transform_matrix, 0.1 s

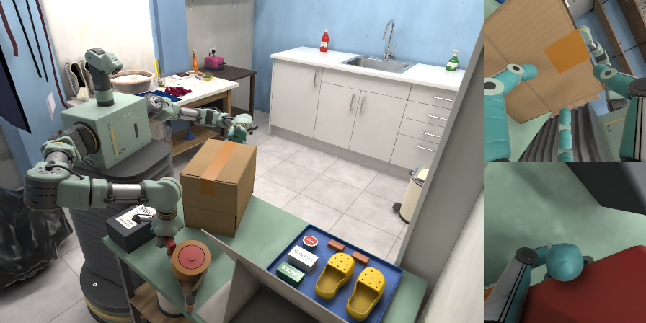R 459 -257 806, -18 14 -97, 6 99 13, 32, tips 0 2 136, -22 -13 87, 38 -23 74. L 466 185 955, 16 -99 0, 0 0 100, 80, tips 0 48 147, 42 -24 147, -41 -24 147. Base. Camera 969 -846 1544, -34 79 -50, 91 41 1
right matrix: -0.981 0.059 -0.184 0.459 0.033 0.990 0.137 -0.257 0.190 0.129 -0.973 0.806; gripper: 0.032; thumb: 0.000 0.002 0.136; index: -0.022 -0.013 0.087; middle: 0.038 -0.023 0.074
left matrix: 0.988 0.003 0.157 0.466 0.157 -0.001 -0.988 0.185 -0.003 1.000 -0.001 0.955; gripper: 0.080; thumb: 0.000 0.048 0.147; index: 0.042 -0.024 0.147; middle: -0.041 -0.024 0.147
base: 0.000 0.000 0.000

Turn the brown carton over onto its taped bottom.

right matrix: -0.984 0.057 -0.170 0.459 0.035 0.991 0.130 -0.257 0.176 0.122 -0.977 0.808; gripper: 0.016; thumb: 0.000 0.003 0.135; index: 0.009 0.019 0.023; middle: -0.021 0.004 0.020
left matrix: 0.988 0.003 0.157 0.466 0.157 -0.001 -0.988 0.186 -0.002 1.000 -0.001 0.955; middle: -0.042 -0.024 0.147
